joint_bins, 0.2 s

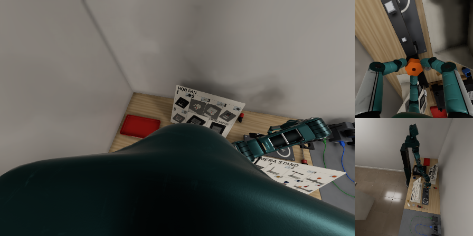R joints 63 39 78 9 -78 168, 347 -492 1065, 0 1 -100, -64 76 1, 37, tips 0 -27 151, 23 13 152, -23 13 152. Torso joints 819. Base. Camera 89 10 1691, 40 7 -91, 17 -99 0

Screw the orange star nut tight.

133 131 121 157 121 85 65 128 127 128 128 129 128 128 129 128 128 128 128 128
